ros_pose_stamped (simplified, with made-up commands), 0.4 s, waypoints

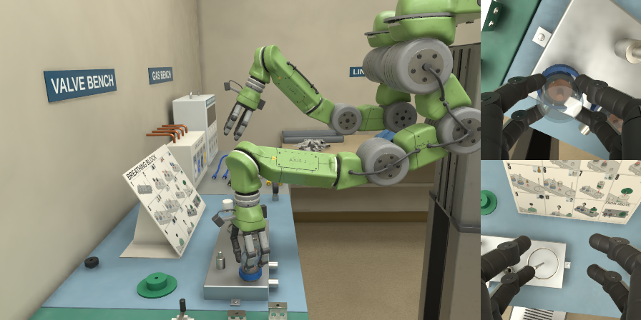R 555 -72 1201, 47 13 -88, 26 -97 0, 58, tips 18 -37 146, 18 37 146, -18 37 147, -18 -37 147. L 440 260 939, 0 0 -100, 61 -79 0, 28, tips 19 21 147, 18 -23 147, -18 -24 146, -18 22 146. Base. Camera 269 1069 1407, 22 -94 -25, -98 -21 -3
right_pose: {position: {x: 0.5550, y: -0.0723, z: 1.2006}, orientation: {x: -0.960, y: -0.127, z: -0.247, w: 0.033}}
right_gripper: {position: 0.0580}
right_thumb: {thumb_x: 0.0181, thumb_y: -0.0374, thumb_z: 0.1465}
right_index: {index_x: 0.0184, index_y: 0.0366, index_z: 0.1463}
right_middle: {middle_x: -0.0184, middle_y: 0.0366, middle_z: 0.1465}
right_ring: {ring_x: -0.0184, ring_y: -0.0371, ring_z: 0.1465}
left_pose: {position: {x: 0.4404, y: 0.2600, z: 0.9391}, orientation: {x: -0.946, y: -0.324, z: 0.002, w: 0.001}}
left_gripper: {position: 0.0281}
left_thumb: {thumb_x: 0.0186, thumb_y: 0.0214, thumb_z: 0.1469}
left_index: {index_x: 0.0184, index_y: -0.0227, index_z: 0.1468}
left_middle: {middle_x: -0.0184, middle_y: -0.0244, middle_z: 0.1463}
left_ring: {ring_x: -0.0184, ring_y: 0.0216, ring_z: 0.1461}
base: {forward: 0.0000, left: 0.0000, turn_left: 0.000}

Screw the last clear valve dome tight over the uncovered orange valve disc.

right_pose: {position: {x: 0.5549, y: -0.0727, z: 1.2006}, orientation: {x: -0.960, y: -0.127, z: -0.246, w: 0.033}}
right_gripper: {position: 0.0583}
right_thumb: {thumb_x: 0.0180, thumb_y: -0.0374, thumb_z: 0.1465}
right_index: {index_x: 0.0184, index_y: 0.0369, index_z: 0.1463}
right_middle: {middle_x: -0.0184, middle_y: 0.0368, middle_z: 0.1466}
right_ring: {ring_x: -0.0184, ring_y: -0.0368, ring_z: 0.1465}
left_pose: {position: {x: 0.4399, y: 0.2601, z: 0.9365}, orientation: {x: -0.946, y: -0.324, z: 0.002, w: 0.001}}
left_gripper: {position: 0.0134}
left_thumb: {thumb_x: 0.0173, thumb_y: 0.0060, thumb_z: 0.1417}
left_index: {index_x: 0.0214, index_y: -0.0022, index_z: 0.1388}
left_middle: {middle_x: -0.0154, middle_y: -0.0034, middle_z: 0.1393}
left_ring: {ring_x: -0.0154, ring_y: 0.0026, ring_z: 0.1391}
